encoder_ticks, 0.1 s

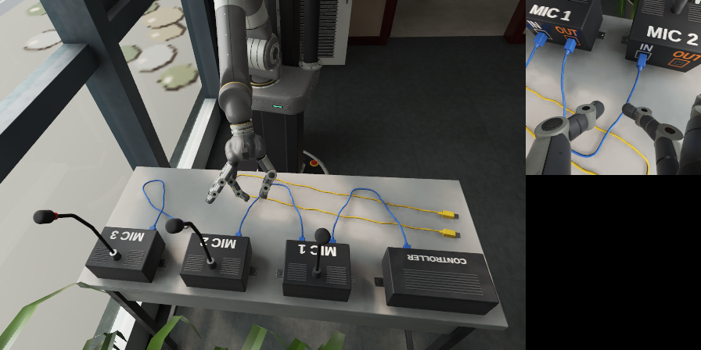R joints 8 11 19 138 80 8 -6, 533 130 86, 47 26 -85, 40 -91 -6, 27, tips 0 -27 176, 30 123 159, 0 24 178, -30 125 157. Torso joints 655. Base. Camera 1075 400 831, -61 -27 -74, -32 95 -8
2143,2174,2262,3618,2959,2139,1985,27,0,-27,176,30,123,159,0,24,178,-30,125,157,655,0,0,2048

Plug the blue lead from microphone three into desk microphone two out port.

2159,2167,2217,3619,2830,2208,2017,27,0,-26,176,30,125,156,0,24,178,-30,125,157,655,0,0,2048
